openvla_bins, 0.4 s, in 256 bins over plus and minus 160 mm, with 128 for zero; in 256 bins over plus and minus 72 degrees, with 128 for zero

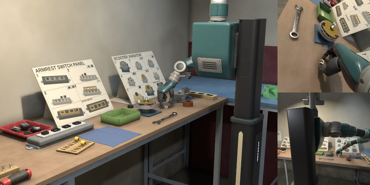R 148 72 2078, 0 98 19, -88 9 -47, 14, tips 15 26 124, 15 68 125, 7 43 74, -10 41 66, -21 39 60. Base. Camera 515, 0 -98 -21

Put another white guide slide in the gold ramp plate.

128 128 128 128 128 128 11 128 133 128 128 122 128 128 128 128 128 128 128 128 129 127 128 128 128
